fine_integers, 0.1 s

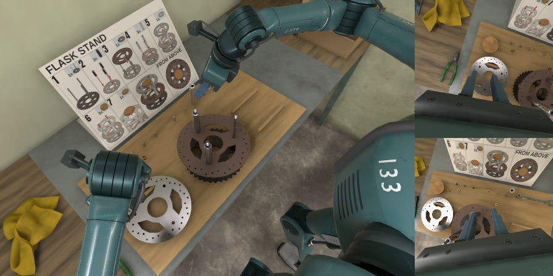R 518 -40 230, 41 21 -89, 44 -90 -1, 32. L 457 269 204, 35 3 -93, 9 -100 0, 32. Base. Camera 186 280 724, 38 -37 -85, -74 -67 -3
51752,-3984,22975,-28713,-6609,-6982,3246,45741,26904,20441,-30678,-1315,-5644,3161,0,0,0

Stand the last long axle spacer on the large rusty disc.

56221,-7050,22171,-29096,-5518,-7214,3246,45728,26881,20456,-30677,-1314,-5640,3161,-8,20,-1
